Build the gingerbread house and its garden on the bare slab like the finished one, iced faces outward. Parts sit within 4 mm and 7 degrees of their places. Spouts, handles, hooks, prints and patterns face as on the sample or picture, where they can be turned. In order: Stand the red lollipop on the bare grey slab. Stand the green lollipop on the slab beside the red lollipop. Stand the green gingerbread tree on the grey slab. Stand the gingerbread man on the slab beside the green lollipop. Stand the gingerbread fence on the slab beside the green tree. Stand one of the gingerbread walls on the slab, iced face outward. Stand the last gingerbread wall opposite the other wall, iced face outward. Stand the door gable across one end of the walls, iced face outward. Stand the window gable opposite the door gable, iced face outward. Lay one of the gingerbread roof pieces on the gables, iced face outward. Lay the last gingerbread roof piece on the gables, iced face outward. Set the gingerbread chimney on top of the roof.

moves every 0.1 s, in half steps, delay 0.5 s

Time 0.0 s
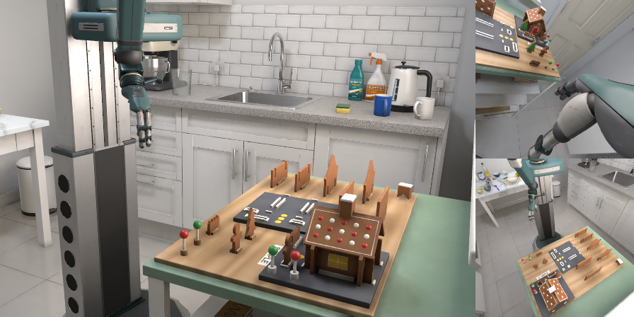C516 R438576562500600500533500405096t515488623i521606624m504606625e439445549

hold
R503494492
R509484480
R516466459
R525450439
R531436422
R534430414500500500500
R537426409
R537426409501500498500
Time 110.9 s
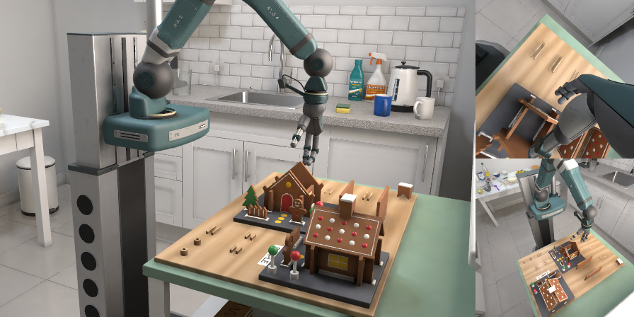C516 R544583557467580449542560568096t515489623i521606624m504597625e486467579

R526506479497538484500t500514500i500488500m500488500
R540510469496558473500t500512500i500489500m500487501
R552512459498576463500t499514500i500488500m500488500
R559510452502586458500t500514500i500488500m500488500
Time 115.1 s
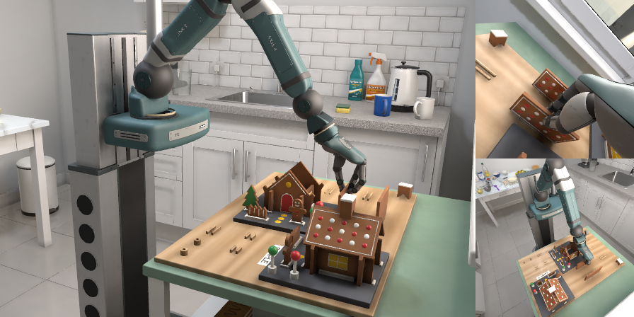C516 R572600537501600502590500457003t515535624i521552626m504553625e495477566

R494444500502500507500
R484426499509500518500
R471414498514500532500
R453410503519500543500
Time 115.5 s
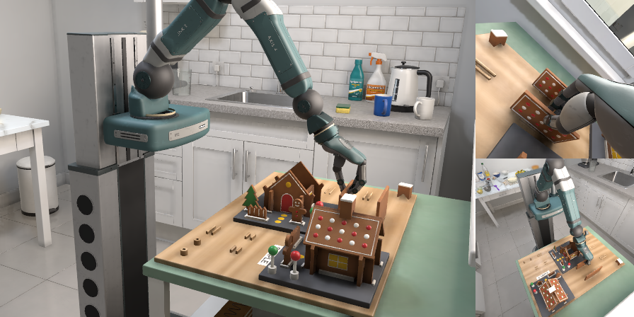C516 R572599537501600502590500457002t515537624i521554626m504555625e494476566

R436418508520500545500
R423428514519500543500
R415438519518500540500
R411460525517500536500
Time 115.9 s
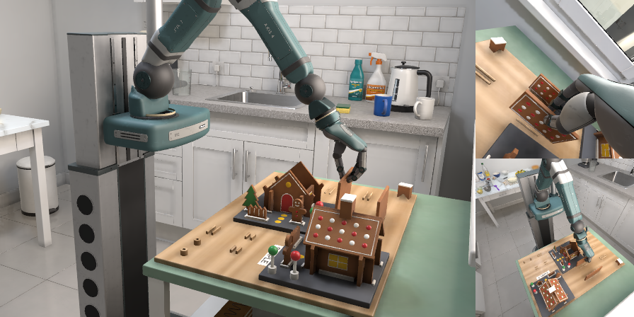C516 R570589537495600504590507457002t515537624i521554626m504555625e489472568

R409492526516500533500
R423530520514500528500
R449566512511500518500
R477576507505498510500
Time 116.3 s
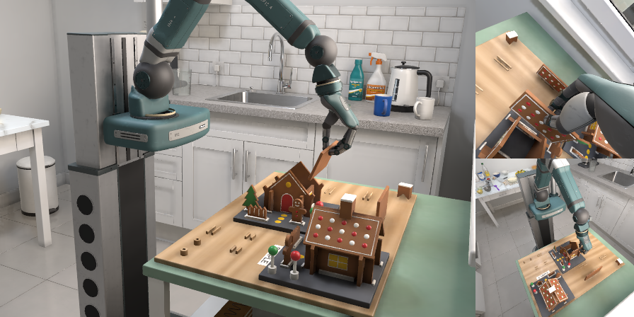C516 R557572539466593516583538460002t515537624i521554626m504555625e481466571

R490560503
R497536501
hold
hold
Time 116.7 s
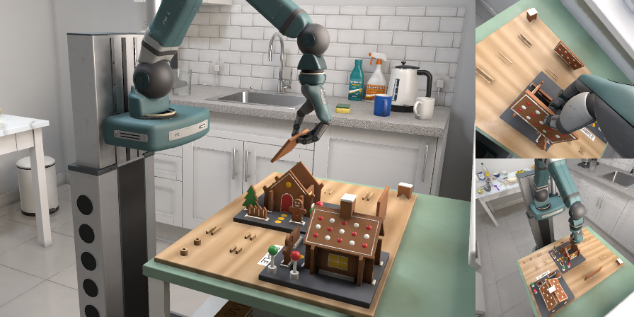C516 R539569544447581526573559465002t515537624i521554626m504555625e477464572

hold
hold
R503508499498498495500
R506518496494494492500
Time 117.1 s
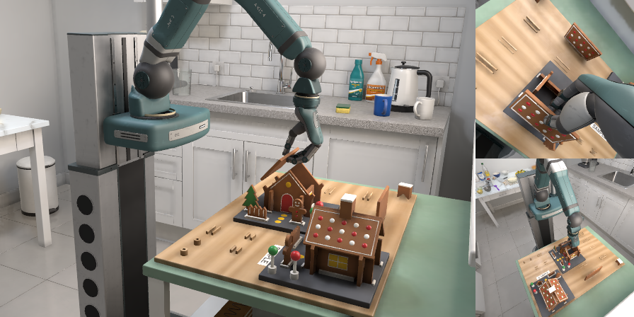C516 R535581545443578527570563467002t515537624i521554626m504555625e482467569

R501520496496494492500
R498516499t500511496m501496498
R497510501
R497504501
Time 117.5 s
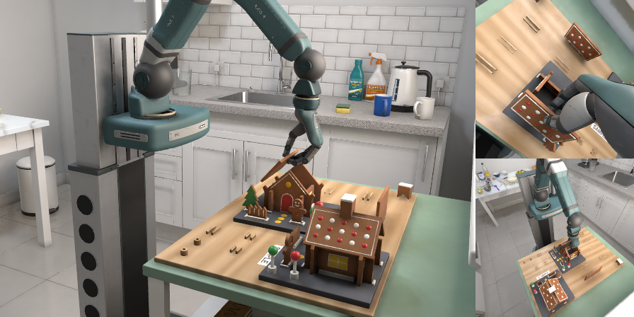C516 R536582545443578527571563467002t515537624i521554626m504555625e482467569

hold
hold
R495496502t500506498i500495498m500498499
R492492504t500501500i500500501m500499500
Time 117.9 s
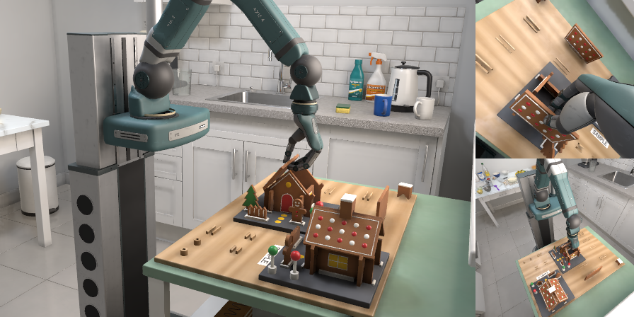C516 R536586544446581523574559468002t515537624i521554626m504555625e482467568

R497496501t500498500i500502500m500502500
R508502496t500496500i500504500m500504500
R515504493i500505500m500504500
R516502491t500498500i500503500m500503500
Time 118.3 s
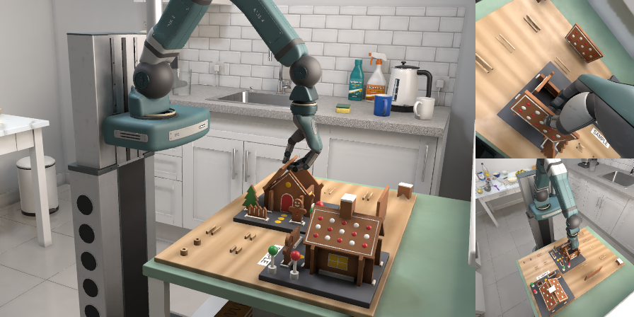C516 R536586544446581523574559468002t515537624i521554625m504554625e482467568

R513496492t500501500
R513488494
R510480495
R508472496
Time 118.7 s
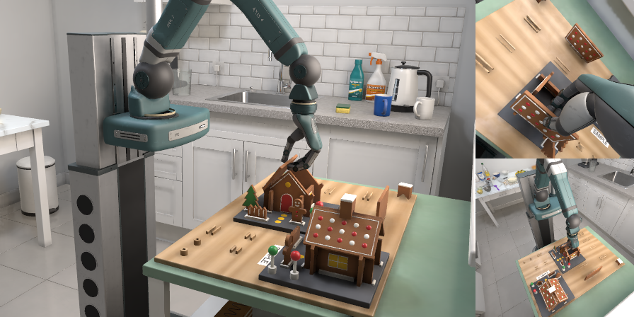C516 R536585544446581523574559468009t514533624i521557626m504557625e482467568

R505466498t500499500i500503499m500501500
R500466500m500502500
R500478500i500502500
R500490500t501499500
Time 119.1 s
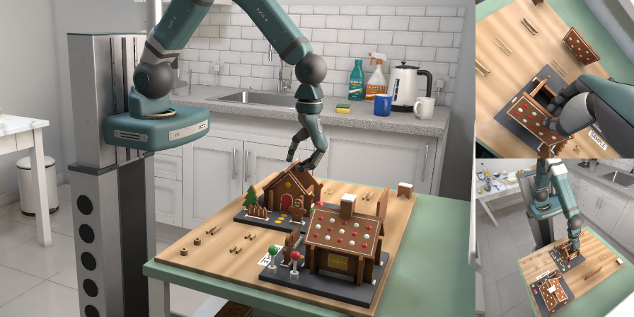C516 R539584543446581523574559468011t514533624i521559626m504559625e484468568

hold
hold
Rm500500501
Rt500495502i500507502m500497498
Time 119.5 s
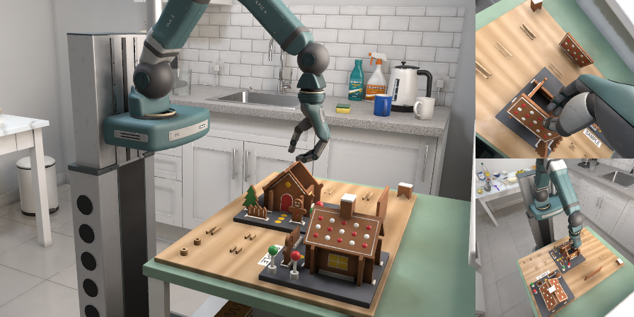C516 R540578542446581523574559468013t514533624i521561625m504561625e481467569

Rt500482503i499521503m500486486
Rt499468501i496534500m501480466
Rt500464498i495535496m502487458
Rt500473496m501496469
hold
Rm500500495
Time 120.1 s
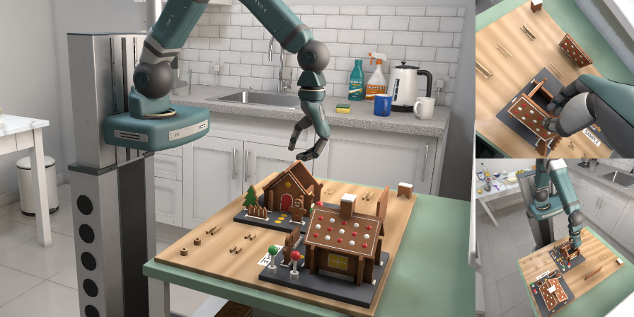C516 R540577542446581523574559468016t515531624i521563626m504561625e481466569

Rm500501496
hold
R502500501500498500500t500512501i499494501
R511504499500484500500t500516500i499489501
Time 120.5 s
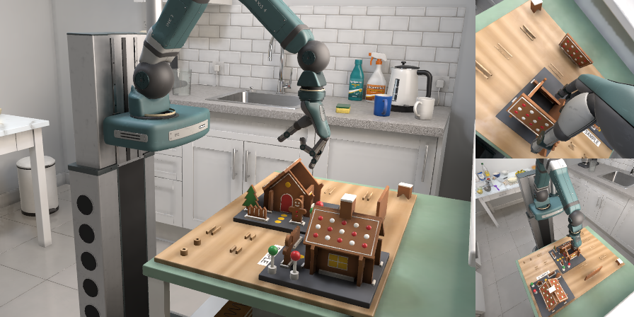C516 R540577542446581523574559468064t515493625i516603625m506542581e481466569

R523506500500464500500t501515496i500486500
R542512500500438500500t500512490i500487493
R555516500500416500500t500505494i500491492
R561520500499400502500t500503494i500496492
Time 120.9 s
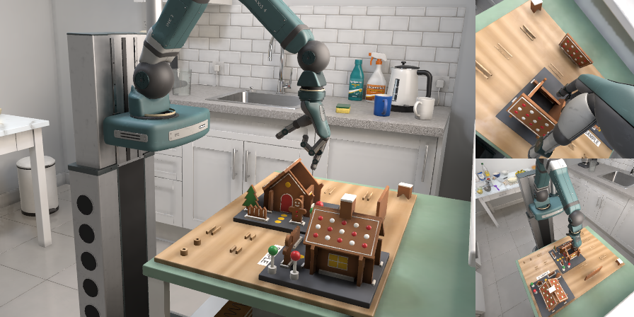C516 R540577542446581523574559468071t515488623i516605624m506543574e481466569

R562520498500394500500t500503498i500499500
R561520495498390499500t500509497i501493501m500500498
R558520492498390499500t499500499i500499498m500500501
R554522489500390500500t500498499i500500496m500500501
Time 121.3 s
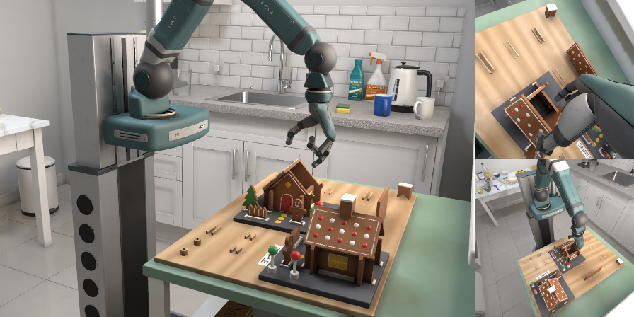C516 R546579542441581504580559493041t515509618i515586621m506543574e488471568

R551522486499390502500
R551520481500388500500
R552520478500390500500t500499500
R551520473500390500500
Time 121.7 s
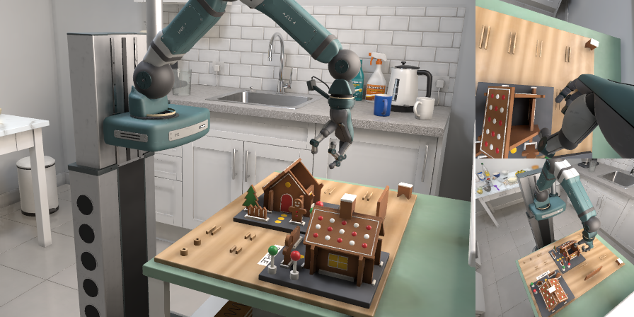C516 R557582540450580467567560544035t515513614i515583618m506543573e495476569

R553520469500390500500
R552518467500396500500
R548518470500406500500
R538514477500430500500
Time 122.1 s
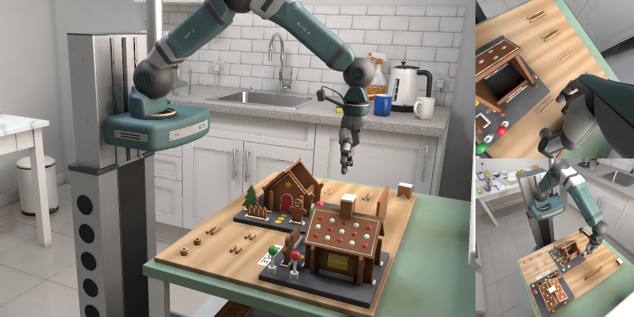C516 R570587536488580441516560578036t515511613i515582615m506543574e502483569

R526508486501454498500
R511502493501476498500
R503500497
hold
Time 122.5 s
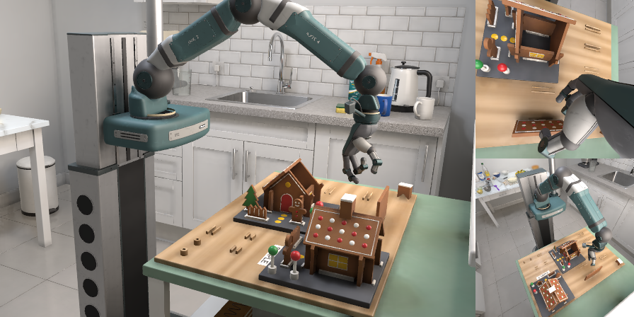C516 R583591531532580450456560567037t515511613i515583615m506543574e507490566

hold
R500500500500500500500i505494504m500496502
Rm500497503
Ri505491502m500498504
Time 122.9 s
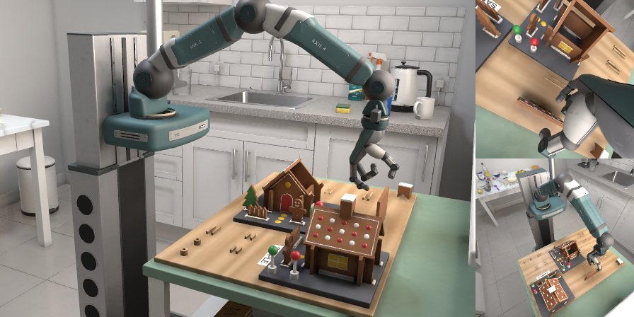C516 R589593528549580465435560547037t515511613i515583615m506543574e510495564

Ri504489500m500498505
Ri502488499m500498505
Ri501489498m500498504
Ri499489498m500499505
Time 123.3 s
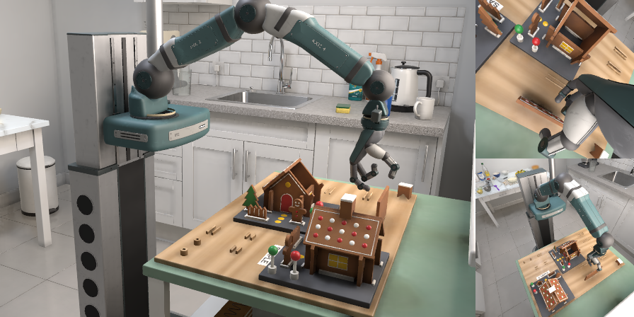C516 R589593528549580465435560546035t515511613i518580617m506541576e510495564

Ri499489498m500499505
Ri499490497m500499505
Ri499490496m500499505
Ri499490496m500499505
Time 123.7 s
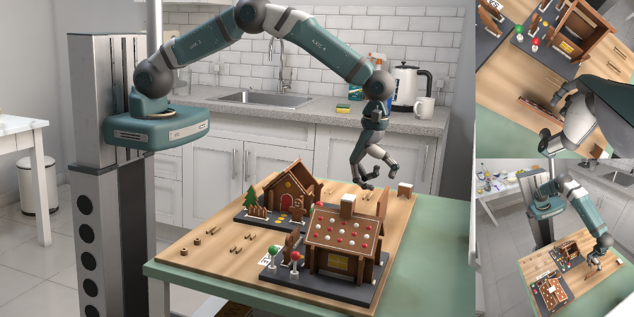C516 R589593528549580465435560546027t515511613i523567618m506538582e510495564

Ri499490496m500499505
Ri499491496m500499505
Ri499491495m500500505
Ri499492495m500500505
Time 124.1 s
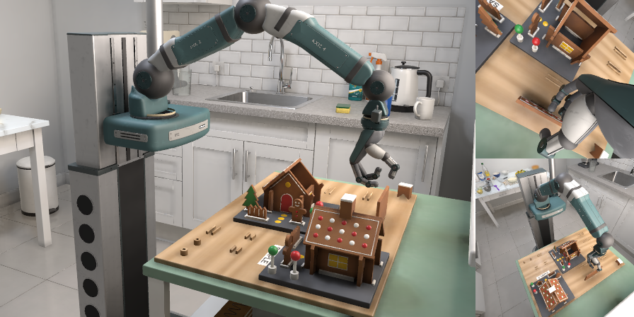C516 R589593528549580465435560546019t515511613i522553614m506537588e510495564

Rm500501505
Rm500501505
hold
hold
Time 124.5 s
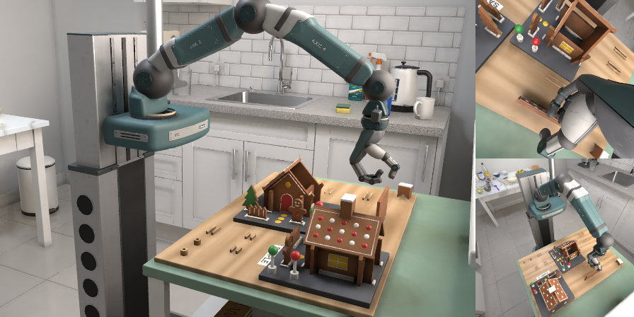C516 R589593528549580465435560546013t515511613i520541609m506536595e510495564

R498514499
R498532499
R500548500
R500552500
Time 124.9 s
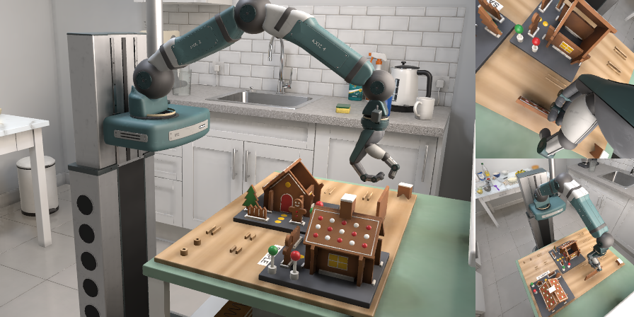C516 R589593528549580465435560546010t515511613i519534605m506537602e510495564

R499544502
R497532501
R500516500
hold
hold
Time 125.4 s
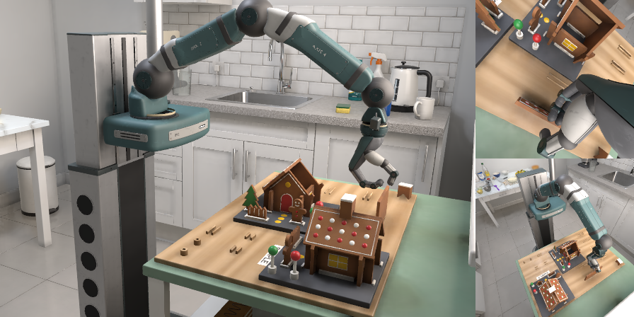C516 R589599528549580465435560546010t515511613i519534605m506537602e511497563

hold
Rt494507500
hold
Rt495507500
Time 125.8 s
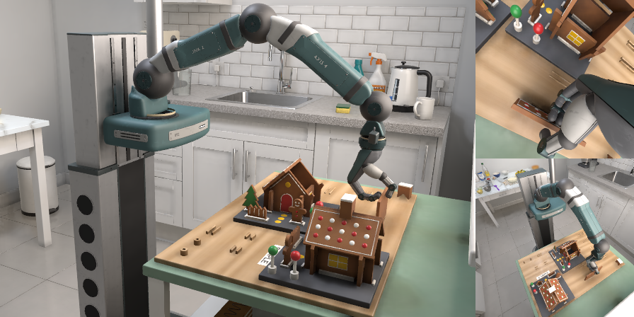C516 R589606528549580465435560546010t515511613i519534605m506537602e513501562

Rt497506500
Rt498506500i500499500
Rt498506500m500499501
Rt498506500m500498500
Rt499504499
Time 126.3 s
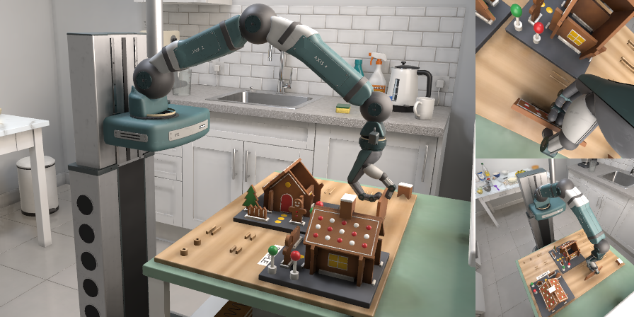C516 R589606528549580465435560546005t511515614i519534605m506537602e513501562

Rm500499500
hold
hold
R500492500
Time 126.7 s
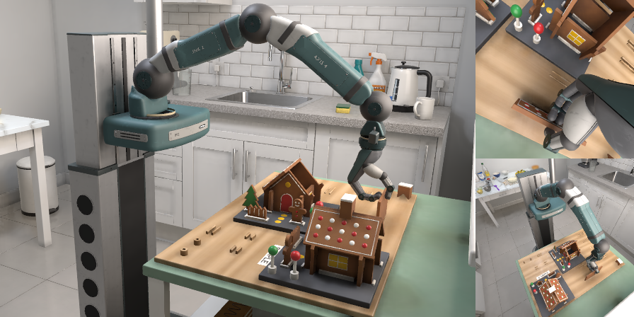C516 R589605528549580465435560546002t509519616i520535606m506537603e513501563

R497478501500504500500
R494456506500520500500
R486444510500538500500
R480448516500562500500
R474460521500580500500
R473470523500590500500
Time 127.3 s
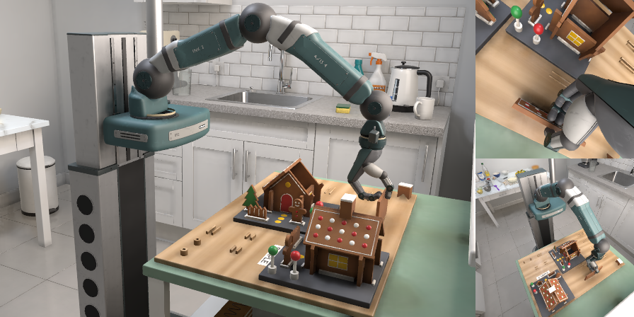C516 R589604528549580465435560546002t509519616i520535606m506537604e513500563

R472476520500592500500t500503499
R473478516500592500500
R475478512502592501500
R475480511502592501500
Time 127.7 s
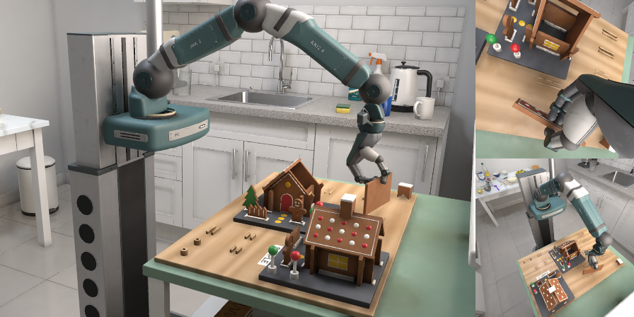C516 R585594530535580451454560565002t509519616i520535606m506537604e510494565

R474480508500594500500
R475478506500592500500
R474476502500592500500
R472478501502592501500
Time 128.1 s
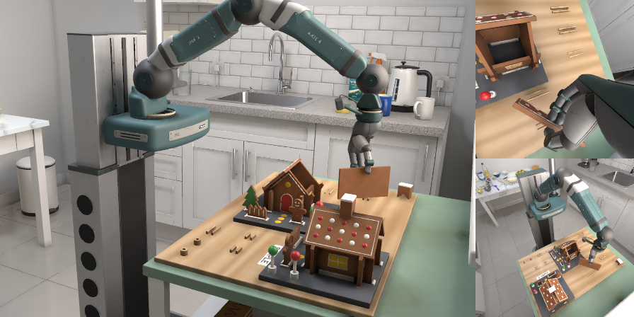C516 R578589533498580440503560580002t509519617i520535606m506537604e507490567

R469478498502592501500
R467478497500592500500
R466478495500592500500
R462480493500592500500
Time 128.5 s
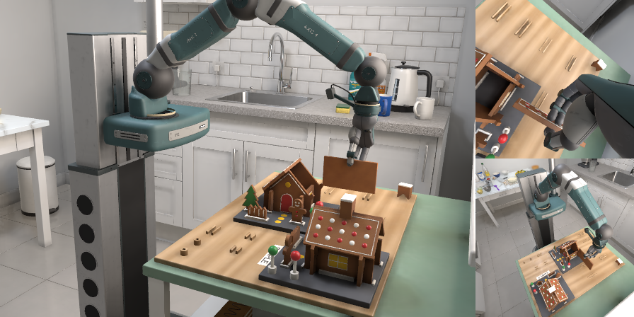C516 R571585535462580454552560561002t509519617i520535606m506537604e505487567

R460484493500592500500
R460498493500586500500
R463514496500576500500
R475528498500550500500
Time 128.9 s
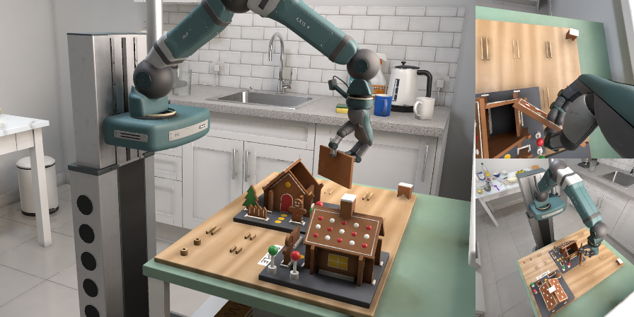C516 R564580536441580487578560517002t509519617i520535606m506537604e501482565

R488530498500526500500
R496522499
hold
hold
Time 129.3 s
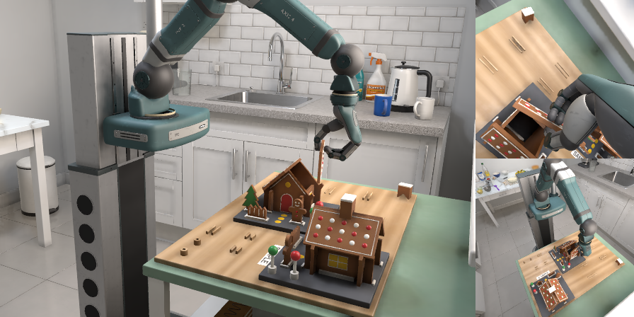C516 R556579536445580525573560467002t509519617i520535606m506537604e494477564

hold
R495504502495496490500
R492508504489492482500
R493512502493494485500
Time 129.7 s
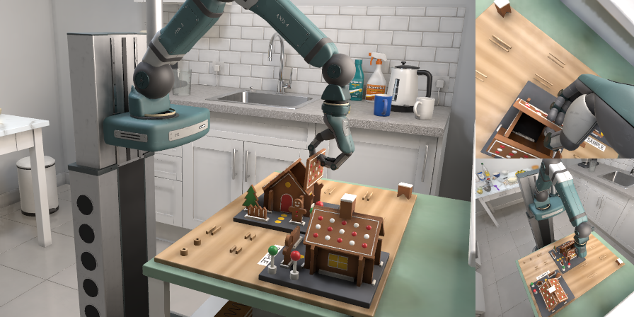C516 R554584536451580534566560454002t509519617i520535606m506537604e493476563

R498512499
R498514499
R495508502500500500500
R492504504
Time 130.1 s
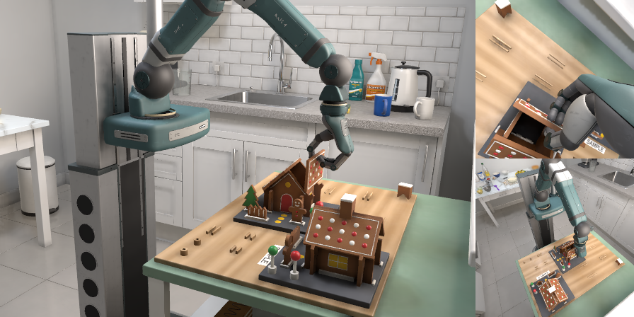C516 R554585536454583531569556454002t509519617i520535606m506537604e492475563

hold
R500502500
hold
Rt498498501
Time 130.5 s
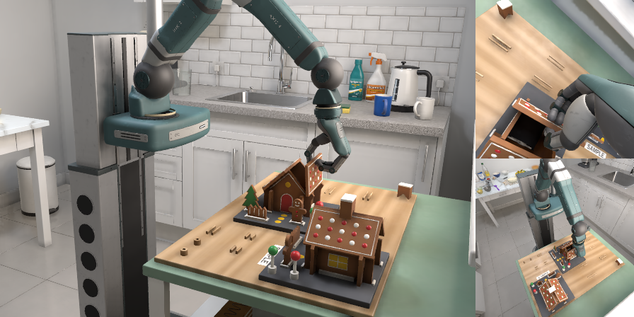C516 R553587536457586528572552454002t509519617i520535606m506537604e490474564

Rt498500501
Rt498501501
Rt499501501
Rt499502501i500501500
hold
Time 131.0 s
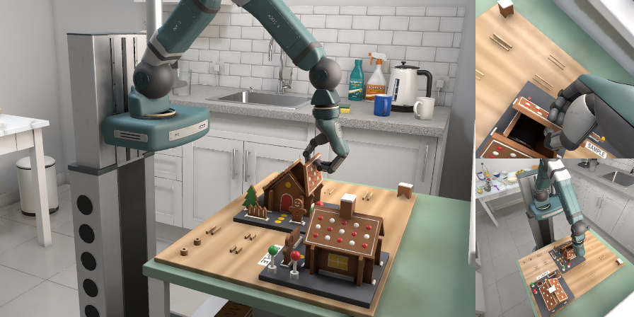C516 R552587537457586528573551454002t509519617i520535605m506536603e490473564

Rt499503500
Rt499502500
Rt499499500
Rt499497500
hold
Ri500499500
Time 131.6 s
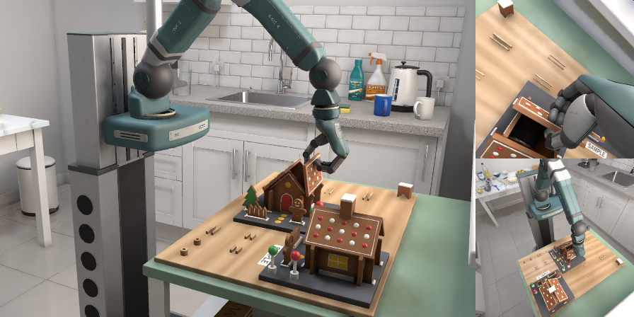C516 R552587537457586528573552454002t506519619i520535605m506536603e490473564

Rt500502500
Rt498501502
R495502502t497501502
R487502506
R485502507t498499501
R485502507
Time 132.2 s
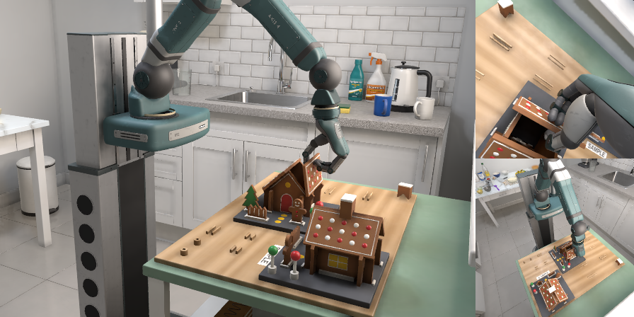C516 R552587537457586528573551454004t505516619i520535605m506536603e490473564

R485504507t499498501
R483502507
R483500507t500498501
R485496507
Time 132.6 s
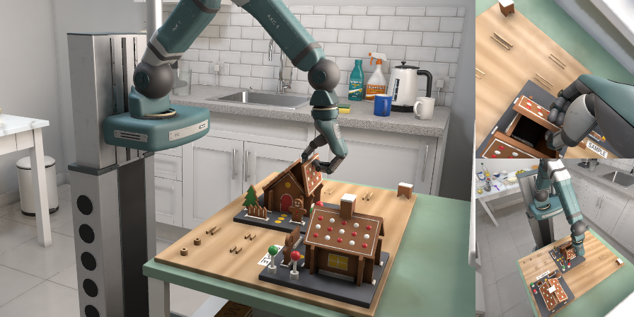C516 R551588537457586528573552454003t502517621i520534605m506536603e489473565

R487488506t500499500
R492478504
R496470501
R497468501
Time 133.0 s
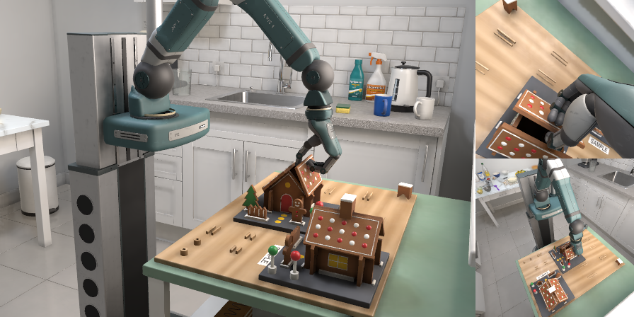C516 R548588539457586528573551454005t501515622i520534605m506536603e487471565

R500478500
hold
hold
hold
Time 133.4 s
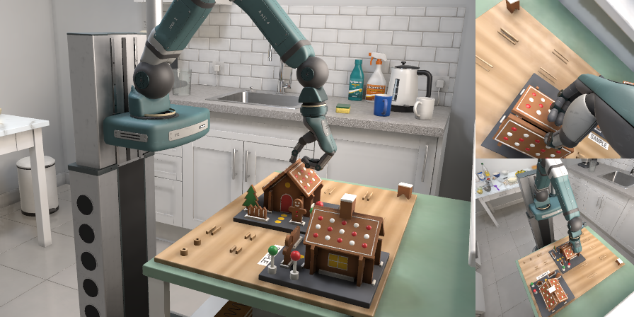C516 R545586540457586528573551454006t501514622i520534605m506536603e485469567

R513504505500508500500t507503497i500524506m501504476
R530508510503518499500t512493497i497550514m500507472
R555516519504532499500i496546512
R573522527505544498500t505493498i495529505m500504493
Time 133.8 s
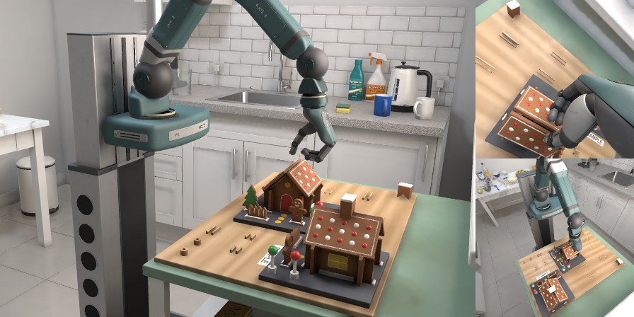C516 R545581540457586528573551454006t501514622i520534605m506536603e482468568

R588526532507554498500
R595528537507560498500t501500499i499503500
R599528538507562498500
R596528539507562498500
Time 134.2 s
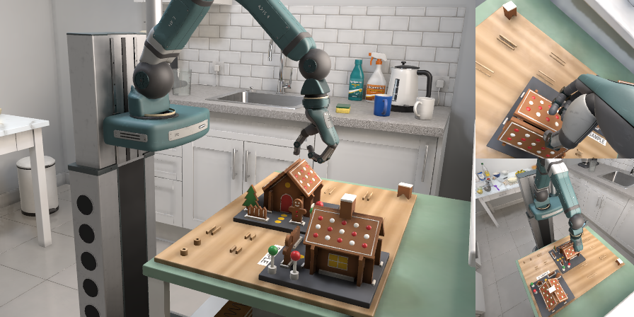C516 R548582541459586531570552451019t508514620i520557614m506539582e484469568

R596528539505562498500t502500500
R596530541505562498500
R598530542505562498500
R598530542505562498500
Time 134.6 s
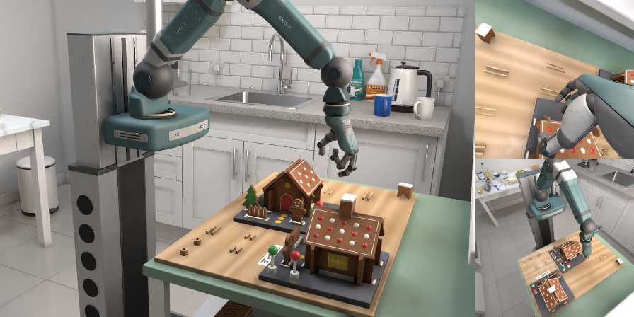C516 R566587548474584548548554431042t513507618i515586619m506543575e495476568

R596528541505564498500
R593528543506562500500
R589526543504558499500
R582526539504552499500
